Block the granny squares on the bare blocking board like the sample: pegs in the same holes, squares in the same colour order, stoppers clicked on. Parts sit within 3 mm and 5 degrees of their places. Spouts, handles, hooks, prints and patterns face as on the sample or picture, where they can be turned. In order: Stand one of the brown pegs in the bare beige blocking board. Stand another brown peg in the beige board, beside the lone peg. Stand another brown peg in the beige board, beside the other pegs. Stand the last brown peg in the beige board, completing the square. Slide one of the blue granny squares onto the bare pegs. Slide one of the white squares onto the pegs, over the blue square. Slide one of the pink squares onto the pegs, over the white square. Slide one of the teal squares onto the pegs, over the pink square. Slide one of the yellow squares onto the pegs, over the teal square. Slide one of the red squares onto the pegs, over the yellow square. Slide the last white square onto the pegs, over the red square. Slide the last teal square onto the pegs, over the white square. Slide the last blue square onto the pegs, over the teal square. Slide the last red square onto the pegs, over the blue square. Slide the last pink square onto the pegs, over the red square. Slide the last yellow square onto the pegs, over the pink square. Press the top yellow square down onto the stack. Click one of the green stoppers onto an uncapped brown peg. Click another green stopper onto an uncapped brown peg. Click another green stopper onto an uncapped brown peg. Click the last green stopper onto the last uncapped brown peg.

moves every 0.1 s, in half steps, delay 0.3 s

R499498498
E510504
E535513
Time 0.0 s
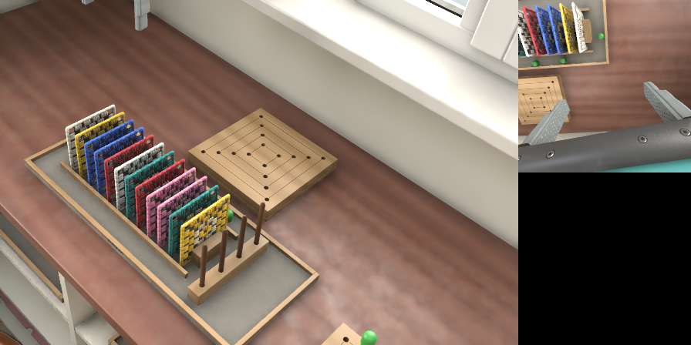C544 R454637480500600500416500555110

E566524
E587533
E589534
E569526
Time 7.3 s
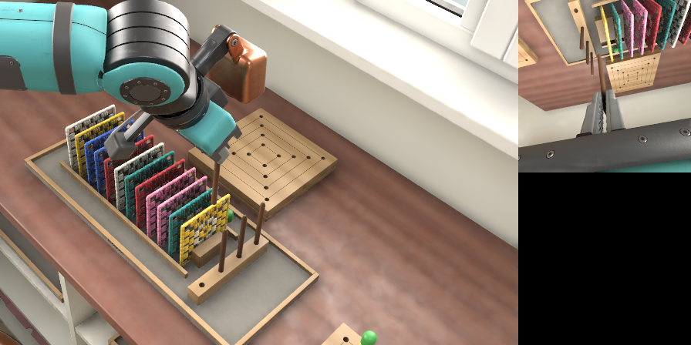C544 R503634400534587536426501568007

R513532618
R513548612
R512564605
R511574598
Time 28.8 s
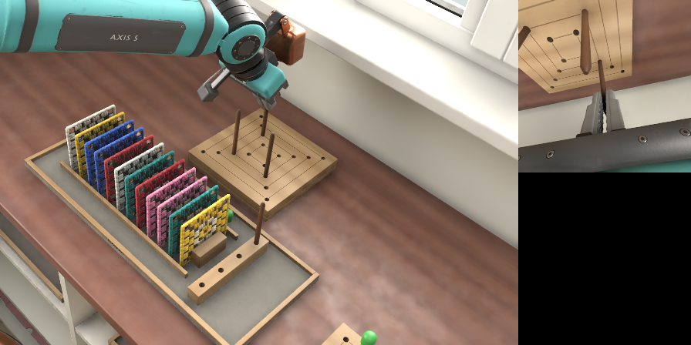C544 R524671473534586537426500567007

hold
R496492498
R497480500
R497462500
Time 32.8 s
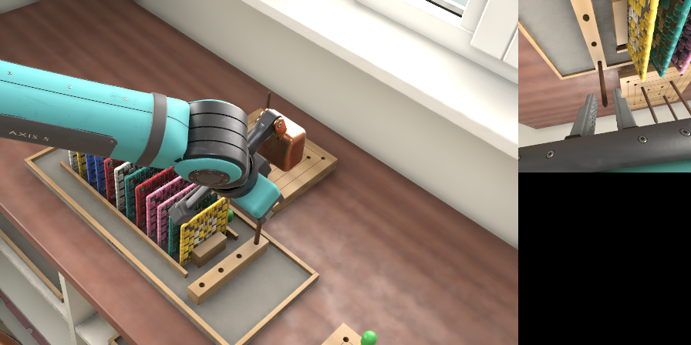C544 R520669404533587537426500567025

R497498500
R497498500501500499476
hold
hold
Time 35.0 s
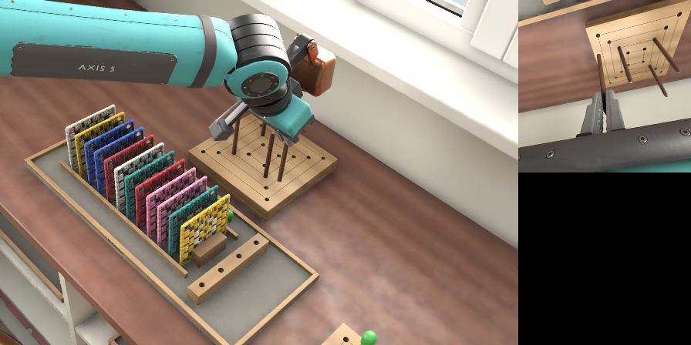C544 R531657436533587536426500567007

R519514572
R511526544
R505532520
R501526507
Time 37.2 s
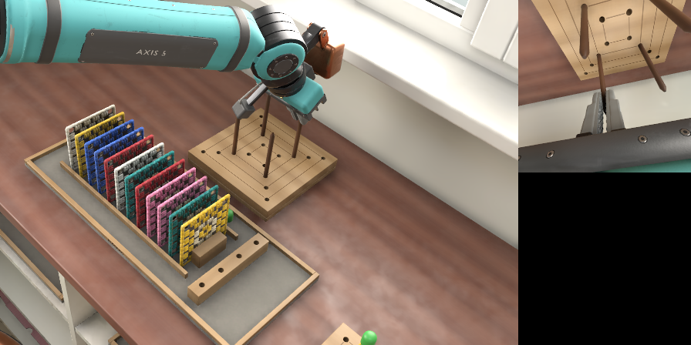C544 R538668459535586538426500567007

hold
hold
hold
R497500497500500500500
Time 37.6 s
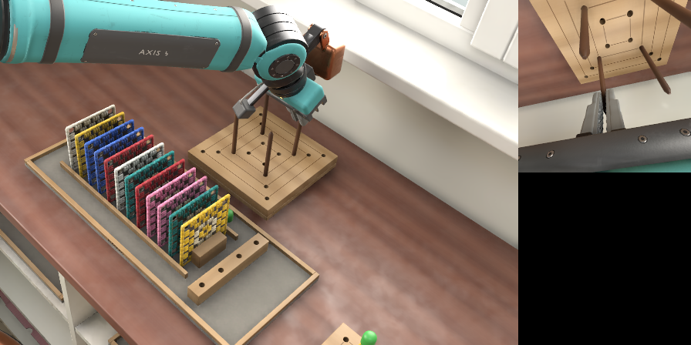C544 R538668460534587537426500567007

R497506497
R497510497
R497510500
R497514500
R499520501
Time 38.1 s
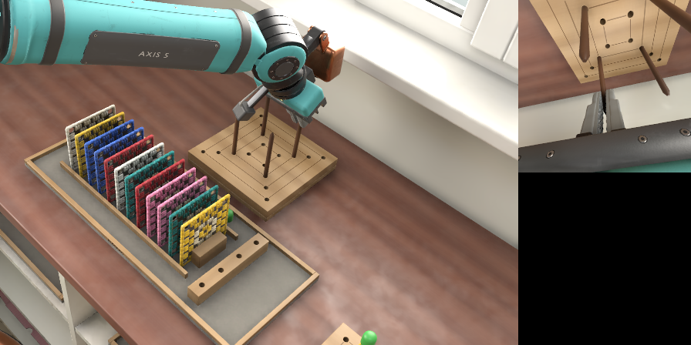C544 R538669459534586537426500567007

R500524503
R500524503
hold
hold
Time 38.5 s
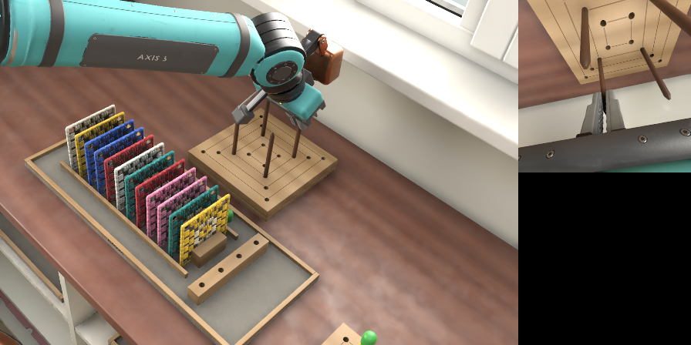C544 R538670459534586537426500567007

R497508500
R497504500
R496498498
R496494498499500501518
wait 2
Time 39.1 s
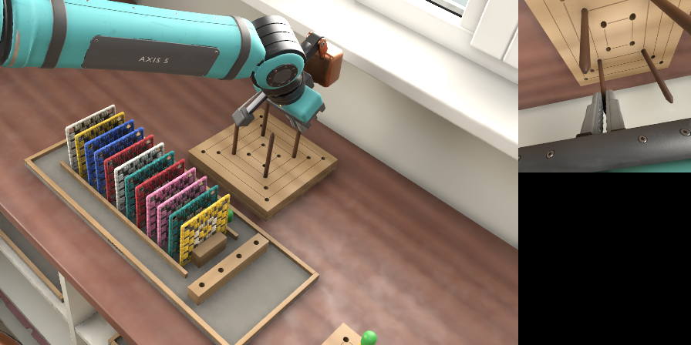C544 R538671459534586537426500567007

hold
R499494499
R499480499
R497462500
R496440498
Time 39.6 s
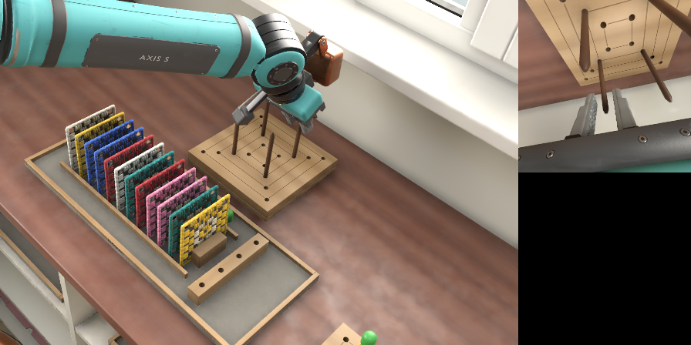C544 R538671459534587537426500567025

R493428498
R480434493499500501500
R465452488497500503492
R437478479494500505500
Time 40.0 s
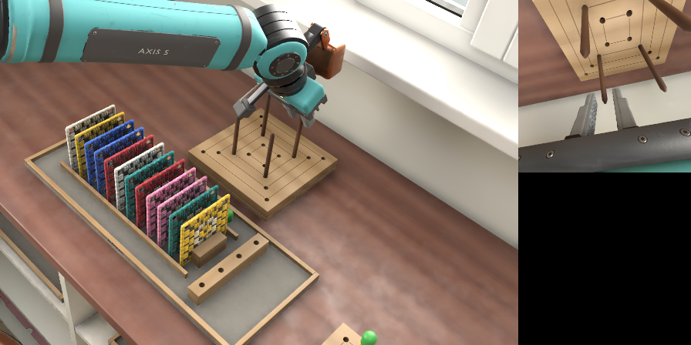C544 R538666459534587537426500567025

R415494469493500507500
R394502461491500508500
R386506458490500509500
R382508456490500509500
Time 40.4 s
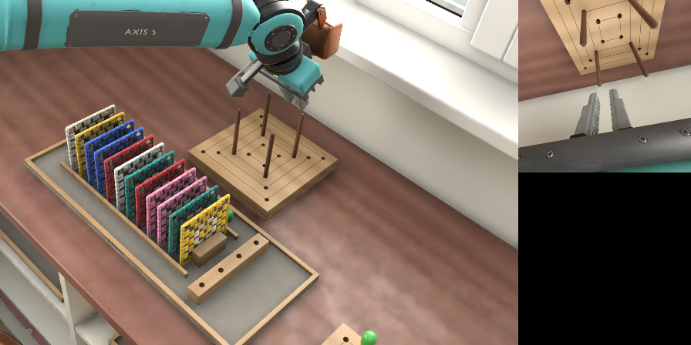C544 R533657457532588535426500567017

R380508458488500511500
R377506458488500511500
R377506460487500512500
R376504465487500512500
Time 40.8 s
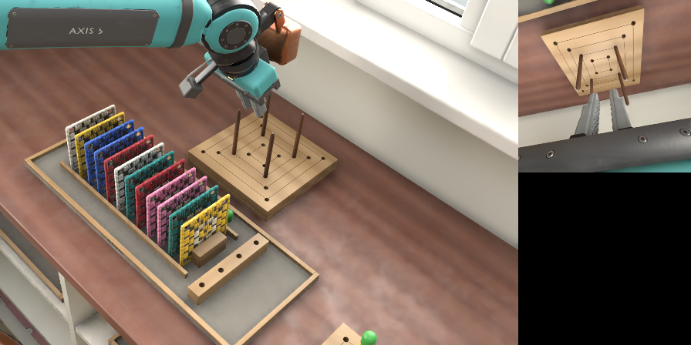C544 R514658450528591530426500567017

R374504469485500513500
R374504472485500516500
R375506473485500516500
R382518475487500512500
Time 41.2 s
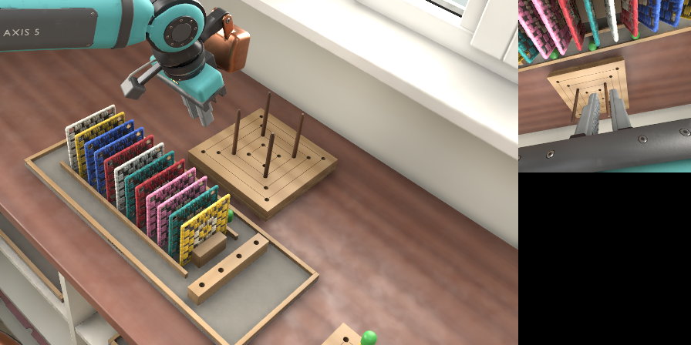C544 R492660443522595523426501567017

R393528476490500509500
R417530478493500507500
R443526485
R469516490
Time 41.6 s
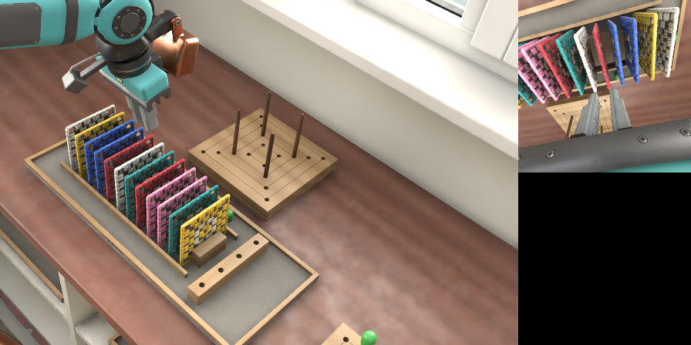C544 R470662438514598514426500568017

hold
hold
hold
hold
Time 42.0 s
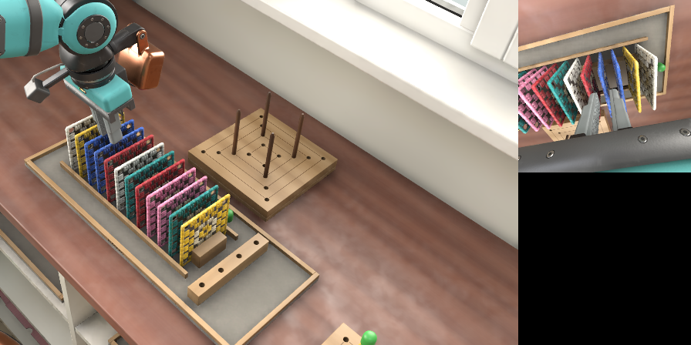C544 R458667436511599511426501568017

hold
hold
R500498497
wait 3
R501514501
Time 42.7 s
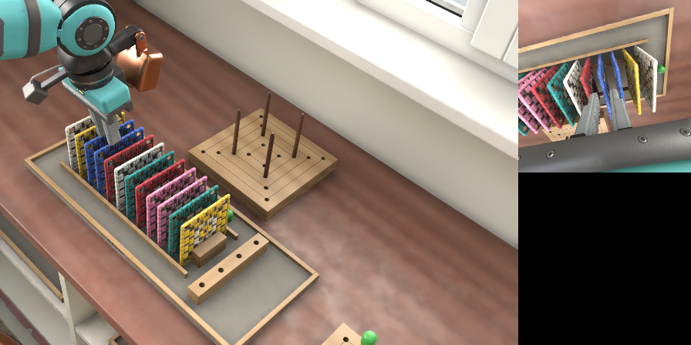C544 R458667435511599511426500568017

R504532504
R507542507
R505540506501500501500
R503526503
hold
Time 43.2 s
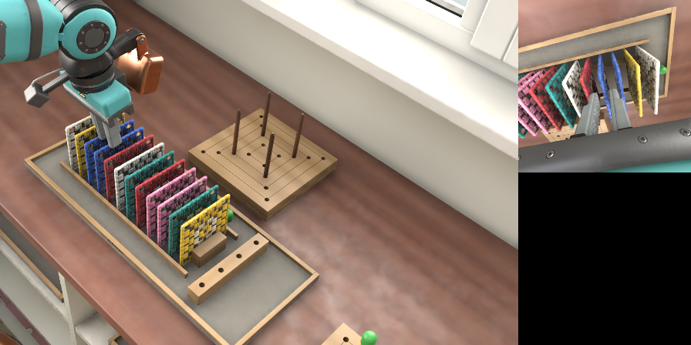C544 R458669436511599511426500568017

hold
hold
R499498499500500500484
hold
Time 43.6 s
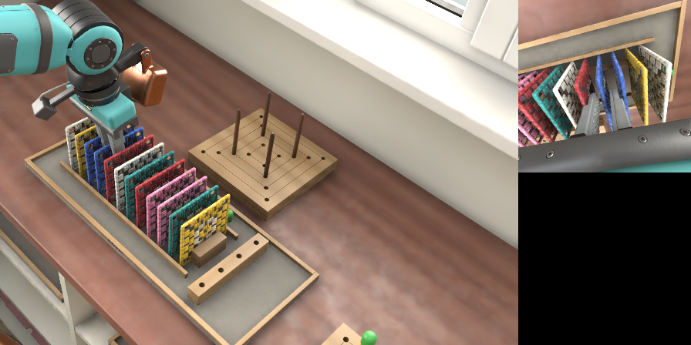C544 R459675437510599512426500568017

hold
hold
hold
hold
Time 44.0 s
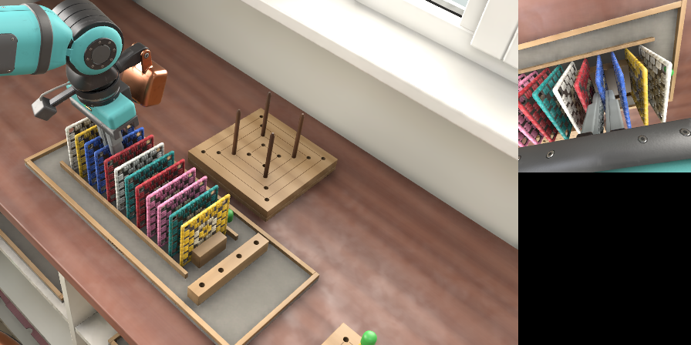C544 R459675437510599512426500568005

R499480499
R499460499
R499430499
R499408499
R499390499
R500384500499500499500
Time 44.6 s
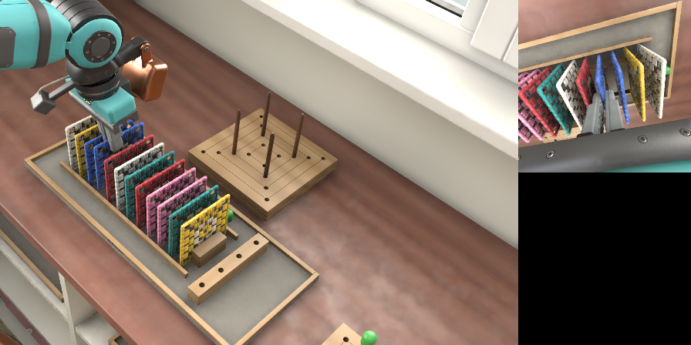C544 R459671437510599512426500568005

R504398502497500497500
R513420505493500493500
R528448510488500487500
R542468516481500479500
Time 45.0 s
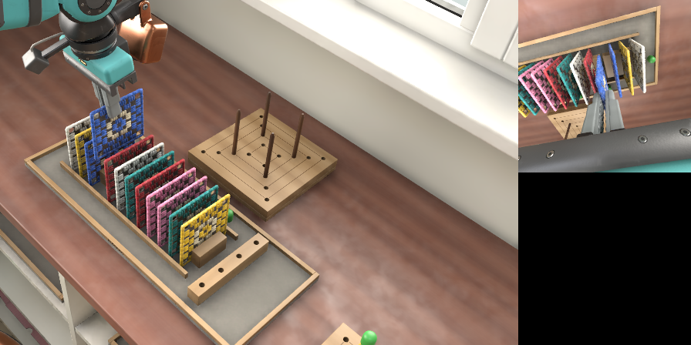C544 R460652437511599511426500568005

R556482522476500473500
R563488524470500468500
R567492526470500465500
R567498526469500463500
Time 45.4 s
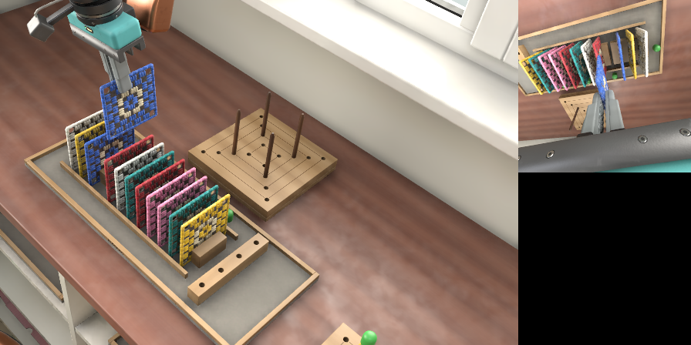C544 R465643439519598503427512567005

R567506525470498465500
R565510527469498466500
R565514527469500466500
R564514526468500464500
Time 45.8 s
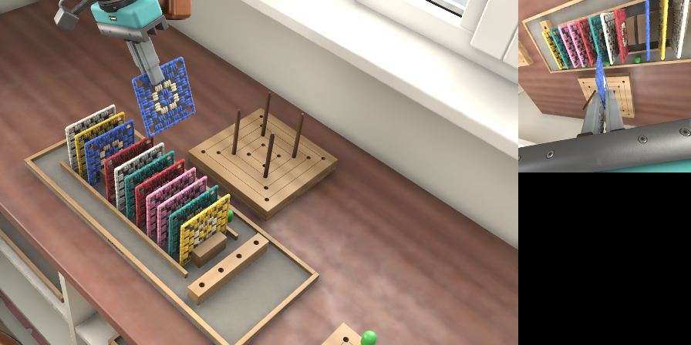C544 R477642444539591485432539562005

R562516527469500463500
R562516527469500463500
R562516527469500466500
R560518526469498466500
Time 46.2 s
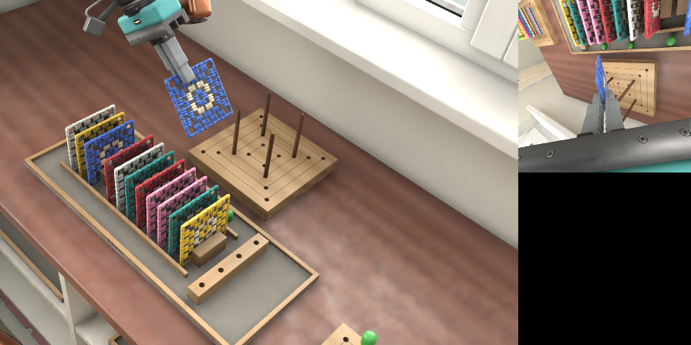C544 R489645449557576469443564552005

R558522525469498466500
R554526524468498465500
R551530524468500464500
R548532524469500466500
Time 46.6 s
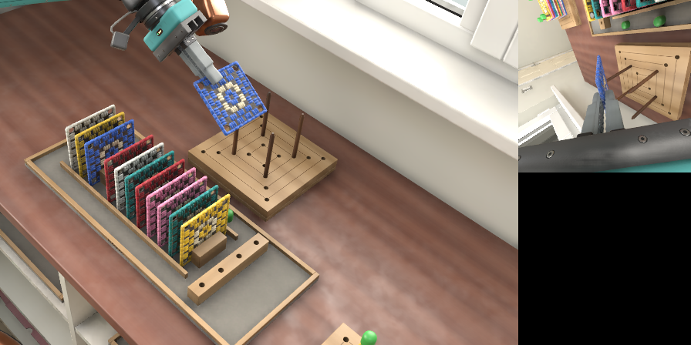C544 R501649454571555456458583538005

R545534524471500467500
R543532521472500469500
R533526516476500473500
R523518511483500481500
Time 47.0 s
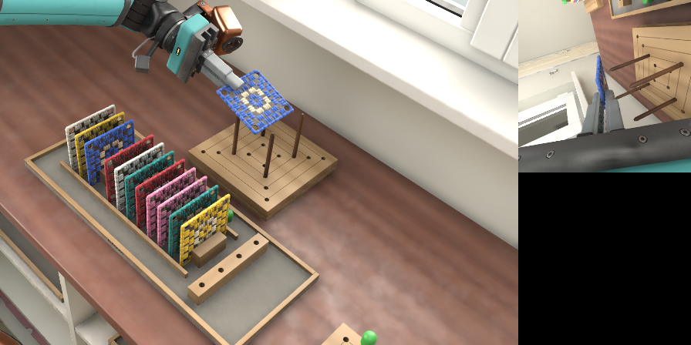C544 R510654458580530448478595520005

R511508506
R503502503496498495500
hold
hold
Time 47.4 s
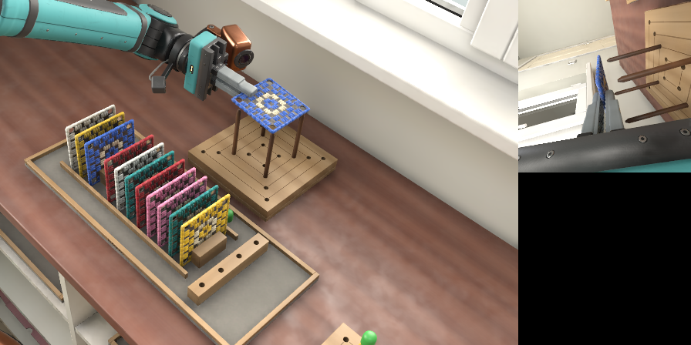C544 R516659461583510445492599507005

hold
R500510497
R500522497502502499500
R500532497
R499536499
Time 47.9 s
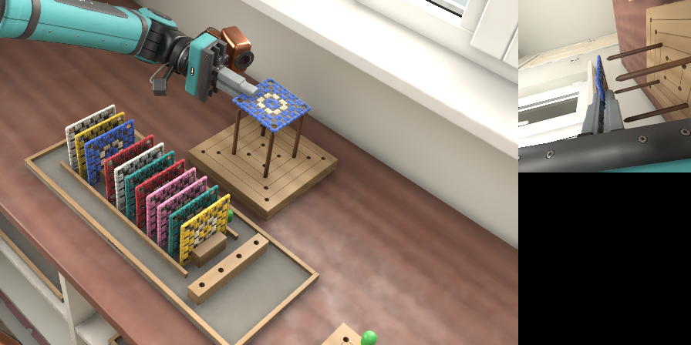C544 R516660462584509446493600506005

R499544499501500501500
R499558499
R499570499504500504500
R499574499
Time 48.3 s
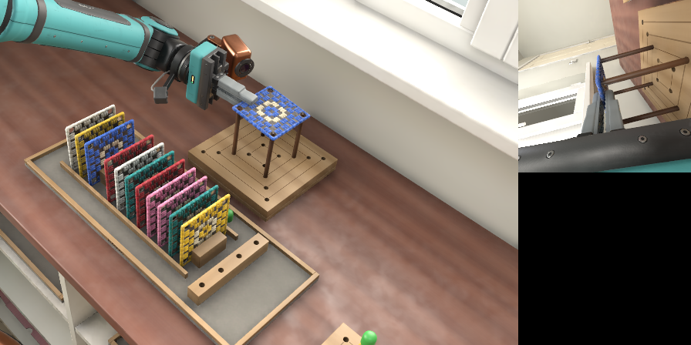C544 R516665461583508445494600506005

R499564499503500503500
R499546499503500503511
R499526498
hold
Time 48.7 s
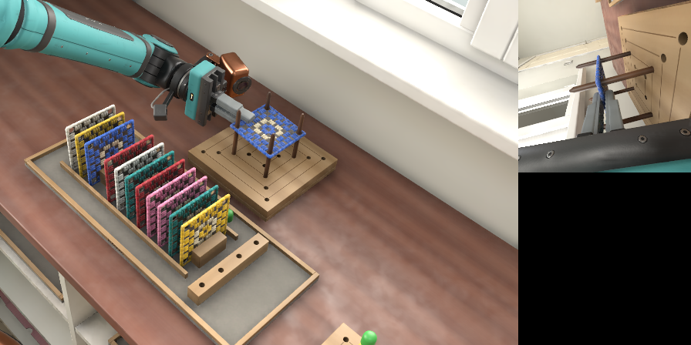C544 R516676461583509445493600506005

hold
hold
hold
R487496509
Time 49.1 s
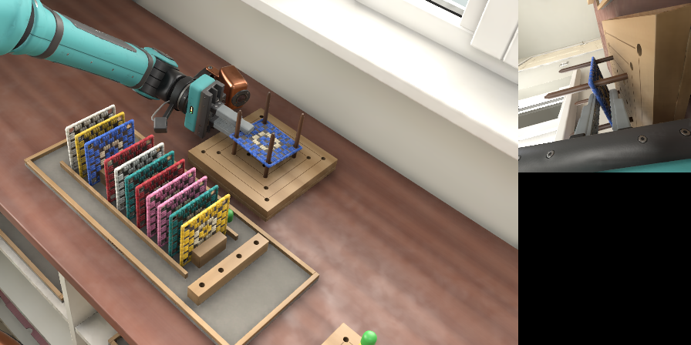C544 R516682461583511445492599507017

R475492520
R466480528
R466468528501500501500
R473454521505500506500
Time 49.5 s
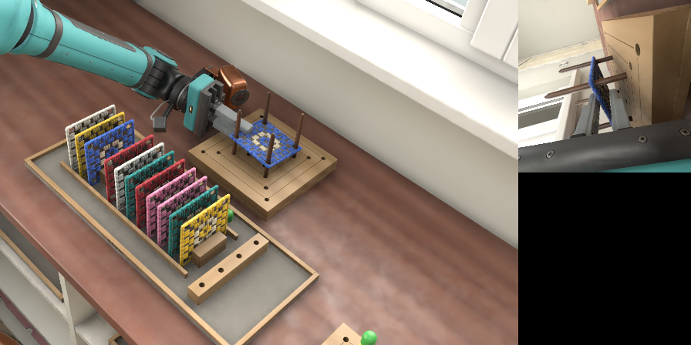C544 R515682462583511445492599507016

R482444513512500511500
R490426506520500520500
R490414501526500525500
R486412494528500531500
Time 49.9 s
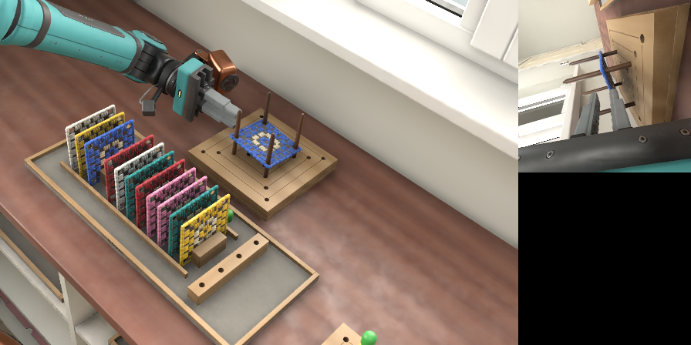C544 R510677467583514446489599509016

R479422486530500532500
R467436476531500534500
R456450467531500534500
R448460461531500534500
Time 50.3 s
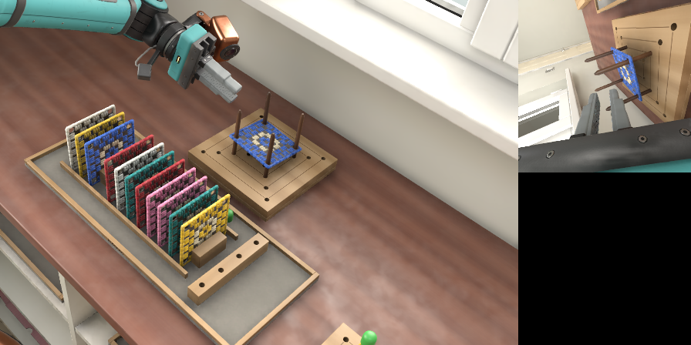C544 R508662467579535449474594524016

R444468457531500534500
R445478455531500534500
R447486451531500534500
R451498450531500534500
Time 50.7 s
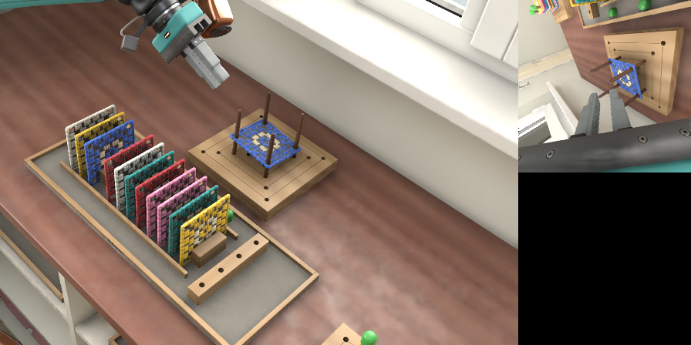C544 R500654462569559458456580541016

R454508447531500534500
R456518446531500534500
R456522443531500534500
R456524443530500533500
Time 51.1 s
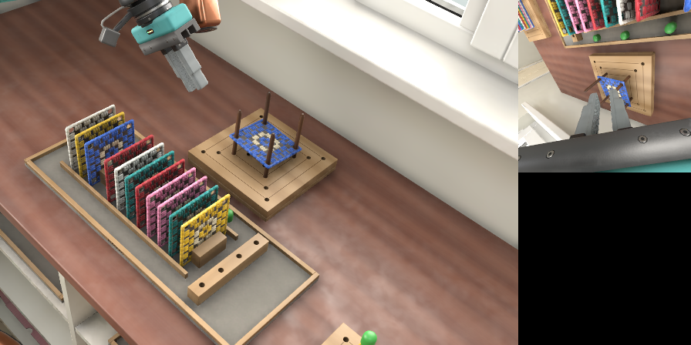C544 R491652453554579472441560554016

R456524443530500533500
R457524444530500533500
R453528443530500533500
R446532441527500530500
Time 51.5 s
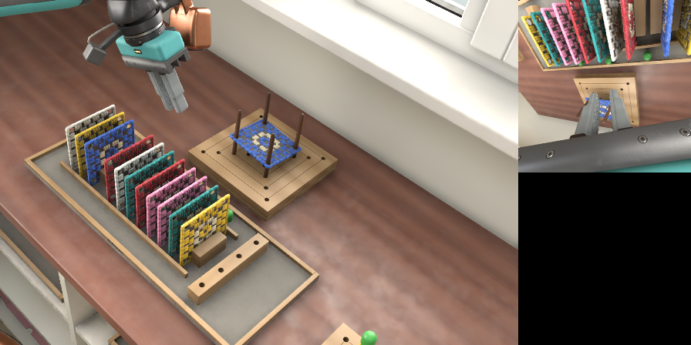C544 R483657443537592488431536563016

R439538442523500525500
R444536451517500519500
R455528462512500513500
R473516479
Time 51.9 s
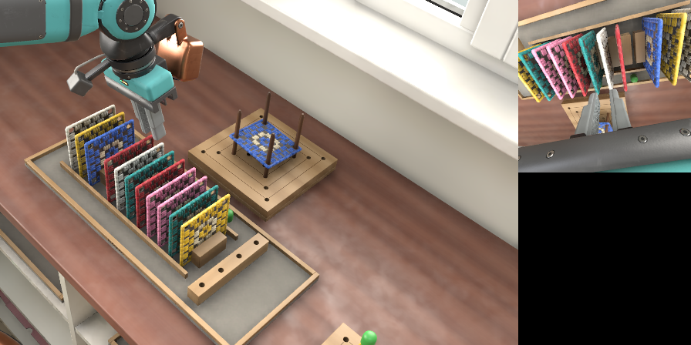C544 R475662433518598505426510567016

hold
hold
hold
R503516500
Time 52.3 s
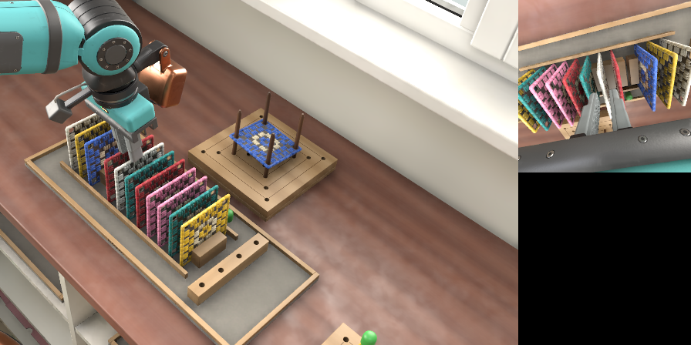C544 R468667427511599512426500567016

R506530503
R507540505
R506536503
R501524501
hold
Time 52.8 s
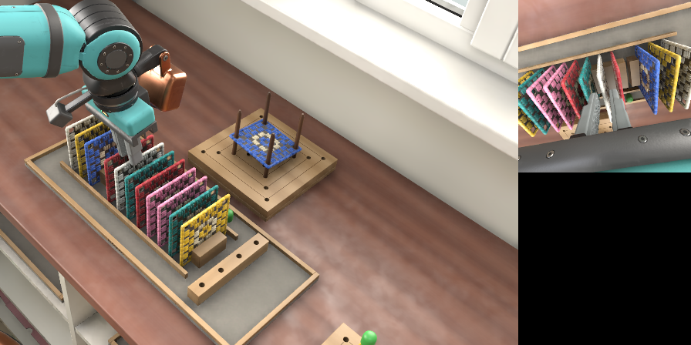C544 R468670427511599512426500567016

hold
hold
R499498499500502500484
hold
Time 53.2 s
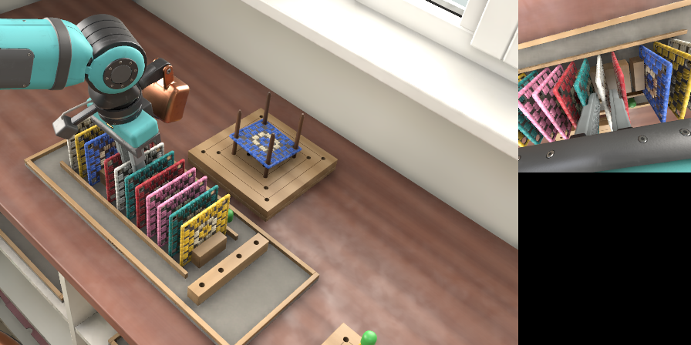C544 R469675428510599512426500567016

hold
hold
hold
hold
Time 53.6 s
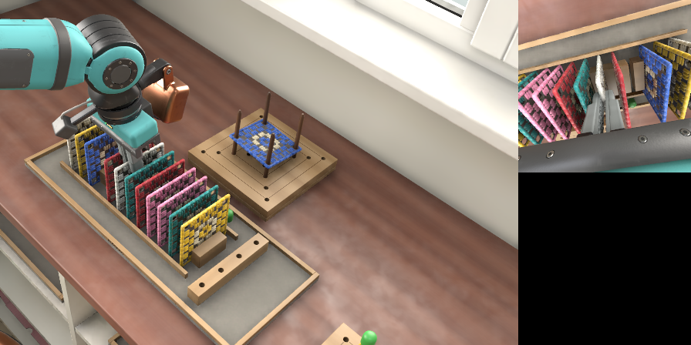C544 R469675428510599512427500568005

R499480499
R499458499
R499430499
R499408499
R499390499
R500384500
R506398503497500497500
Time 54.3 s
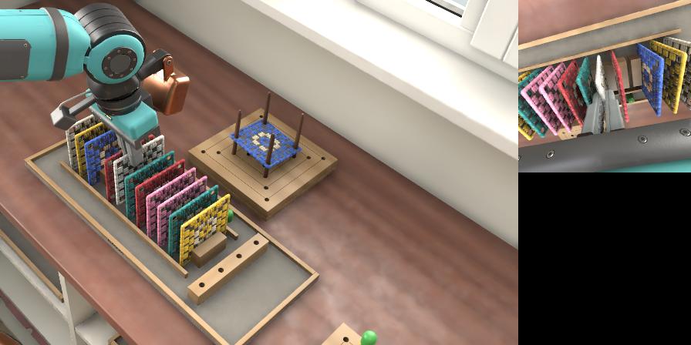C544 R469669428511599511427500568005

R512422508493500493500
R522450515486500488500
R533468521480500481500
R546480531476498474500
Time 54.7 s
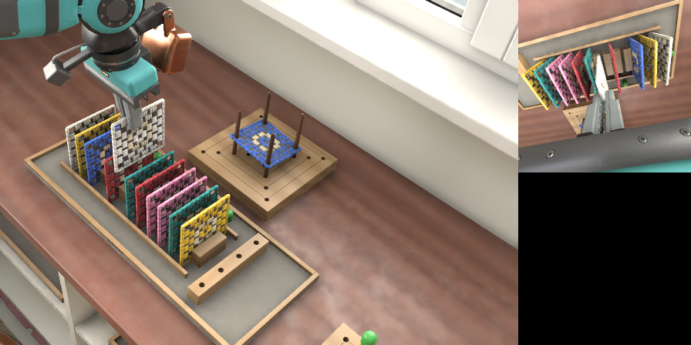C544 R469650428511599511427501568005

R554486535473498468500
R556492538470500465500
R555498536470500465500
R555504536469500463500
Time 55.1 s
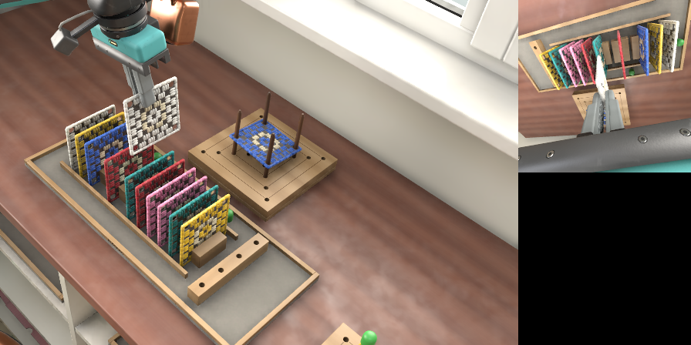C544 R475643432521598500427516567005

R555510536470500465500
R555514536469500466500
R554516538469500466500
R552514536467498465500
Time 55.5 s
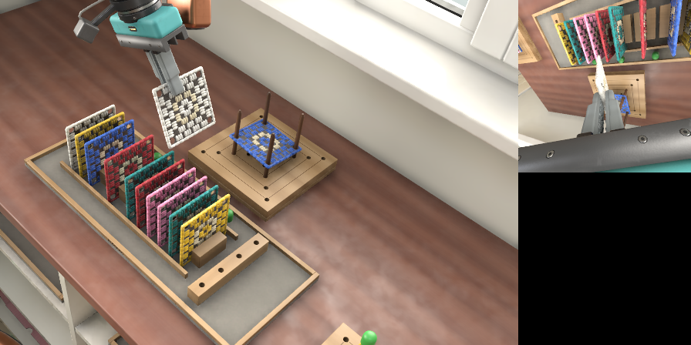C544 R485643438541589483433542561005

R552514536467498465500
R549516536468498465500
R549520536469500466500
R548524535471500465500
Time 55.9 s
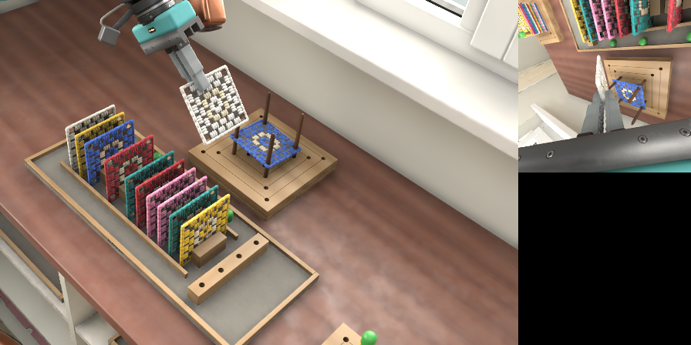C544 R495646445559574467445566551005

R545526535471500464500
R541530533469500466500
R538532530469500466500
R537534528469500466500
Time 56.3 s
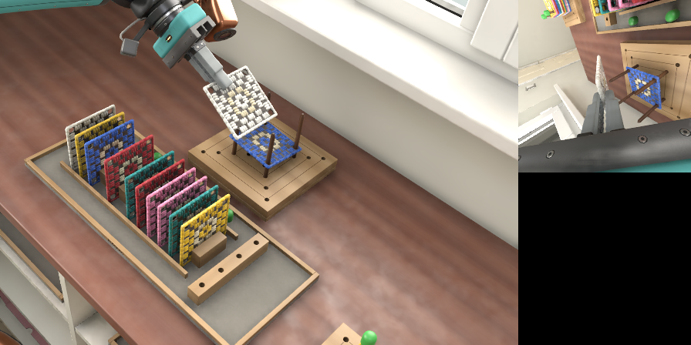C544 R505649452572552455461585536005

R536530527470498468500
R526526522476498473500
R518518516483500481500
R508508509
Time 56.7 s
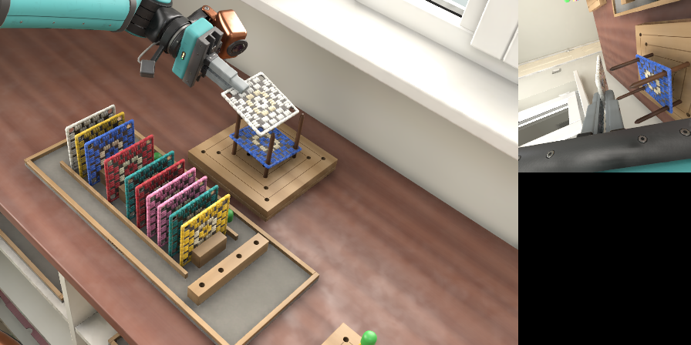C544 R512655458581527447480596518005

hold
hold
hold
R500510497
